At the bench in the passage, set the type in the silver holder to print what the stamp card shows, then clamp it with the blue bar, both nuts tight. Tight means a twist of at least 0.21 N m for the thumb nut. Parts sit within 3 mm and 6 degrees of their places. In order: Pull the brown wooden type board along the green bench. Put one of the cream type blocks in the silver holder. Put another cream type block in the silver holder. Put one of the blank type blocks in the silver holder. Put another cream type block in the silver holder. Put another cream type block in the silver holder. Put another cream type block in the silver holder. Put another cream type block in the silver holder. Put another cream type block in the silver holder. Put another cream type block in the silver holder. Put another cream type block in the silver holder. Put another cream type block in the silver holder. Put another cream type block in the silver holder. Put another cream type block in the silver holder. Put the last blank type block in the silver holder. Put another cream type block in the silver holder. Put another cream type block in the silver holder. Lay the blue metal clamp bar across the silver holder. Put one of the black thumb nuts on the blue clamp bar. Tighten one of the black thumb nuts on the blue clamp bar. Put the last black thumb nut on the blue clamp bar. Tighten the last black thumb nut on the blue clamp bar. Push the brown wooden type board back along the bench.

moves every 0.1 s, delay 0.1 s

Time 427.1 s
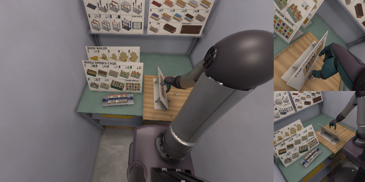C557 R556655357499600499490501599035t515512625i515581626m506543574r490540565l478539559e544529286 E503557

R534538441501506499500
R530540441501506499500
R526542441501506499500
R522544445500505499500
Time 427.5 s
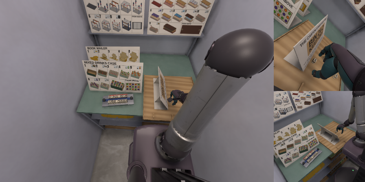C557 R568669337499600500498500600035t515512625i515581626m506543574r490540565l478539559e550532294 E503557

R517545453500504499500e539547559
R512543463499503499500e532555562
R508539474500503499500e525557557
R504531485
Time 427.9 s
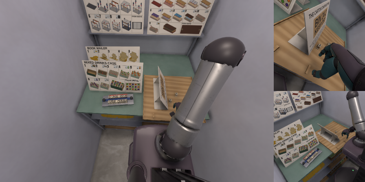C557 R573684321500600500503500600035t515512625i515581626m506543574r490540565l478539559e563547314 E503557

R502522492500501500500
R500513496
hold
hold
